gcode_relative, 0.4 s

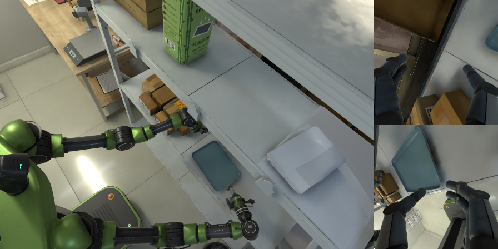R 692 -447 103, 25 51 -82, -36 -74 -57, 39, tips 0 -29 145, 12 28 147, -12 28 146. L 897 -63 133, 88 -11 -47, -48 -30 -82, 112, tips 0 65 145, 12 -63 146, -12 -64 147. Camera 300 -444 1288, 36 34 -87, 77 -64 7

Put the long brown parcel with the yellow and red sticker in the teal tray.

T2 G91 G1 X7.4 Y18.8 Z22.3 A13.1 B-3.2 C-10.2 S111.9
